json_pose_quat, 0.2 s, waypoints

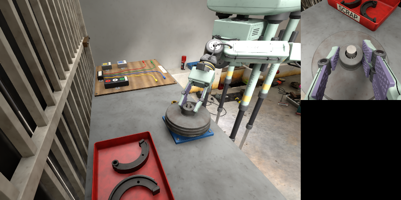R 659 180 90, 74 30 -60, 38 -92 1, 42. Base. Camera 1026 495 427, -44 -70 -55, -83 55 -3
{"arm": {"position": [0.659, 0.180, 0.090], "rotation": [0.080, -0.878, -0.178, -0.437], "gripper": 0.042}, "base": [0.000, 0.000, 0.000]}

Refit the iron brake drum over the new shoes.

{"arm": {"position": [0.658, 0.180, 0.092], "rotation": [0.080, -0.876, -0.178, -0.441], "gripper": 0.033}}
